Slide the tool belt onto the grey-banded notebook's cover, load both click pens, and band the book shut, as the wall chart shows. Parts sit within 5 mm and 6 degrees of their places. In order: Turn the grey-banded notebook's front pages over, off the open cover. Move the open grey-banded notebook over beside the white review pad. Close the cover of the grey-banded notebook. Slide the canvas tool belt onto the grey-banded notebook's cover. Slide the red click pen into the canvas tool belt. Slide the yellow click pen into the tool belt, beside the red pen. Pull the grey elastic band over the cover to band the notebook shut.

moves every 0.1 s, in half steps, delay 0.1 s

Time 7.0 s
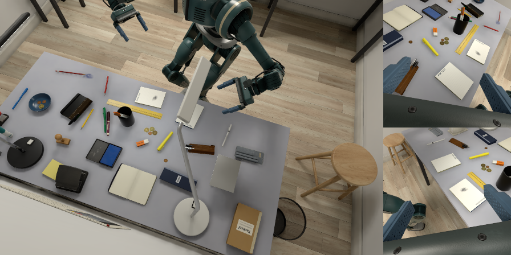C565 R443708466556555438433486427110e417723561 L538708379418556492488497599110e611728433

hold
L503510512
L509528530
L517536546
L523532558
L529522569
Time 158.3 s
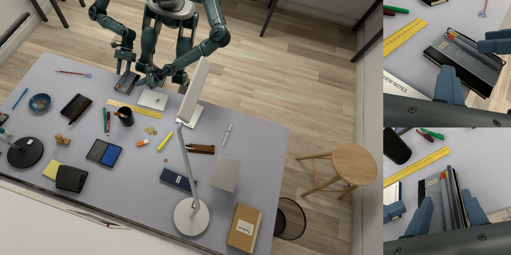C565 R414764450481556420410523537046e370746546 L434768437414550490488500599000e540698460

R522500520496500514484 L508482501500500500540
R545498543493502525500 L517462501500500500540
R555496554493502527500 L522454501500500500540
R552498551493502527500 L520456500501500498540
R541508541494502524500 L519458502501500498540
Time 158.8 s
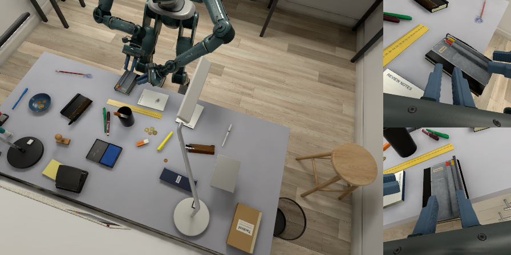C565 R423764459471549417408509537030e376750546 L437761437414550490488499599021e543692460

R529518528495502517500 L520460500500500500534
R513532510 L511476500
R499538493499500502500
R491528481 L500500500
R488512473
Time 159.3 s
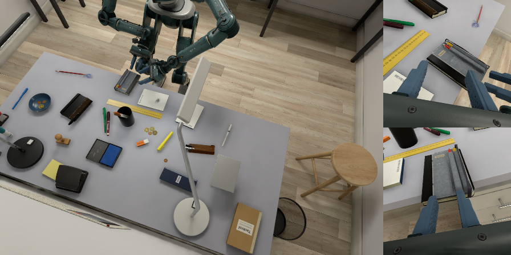C565 R428770463465542416408500538030e382753547 L440754437414550490488499599059e547684461

R485504463
R484502461
R484502467
R489500476
R495500487
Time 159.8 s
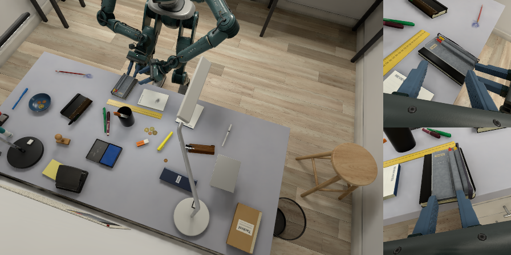C565 R424771454465542416408500538030e381751544 L440754437414550490488500599059e547684461

hold
hold
R507488518 L521484502
R514470534500500500540 L541464505500500500510
R517446538 L554442506
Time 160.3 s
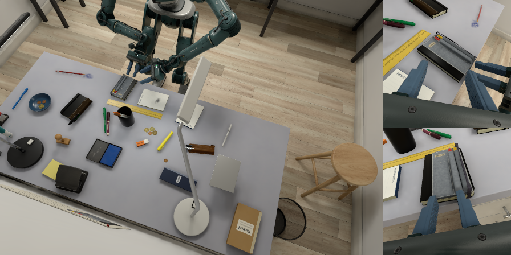C565 R425769455466543416408500538031e381751543 L444751437414550490488500599059e548683462

R516428533 L555434504
R516416529 L534456502
R513420525 L510486502
R506450516 L500500500
hold
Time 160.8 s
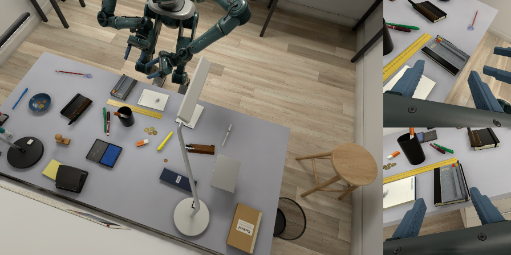C565 R428750464466543416408500538070e382751542 L452741439414550490488500599069e557671467

hold
hold
hold
hold
hold
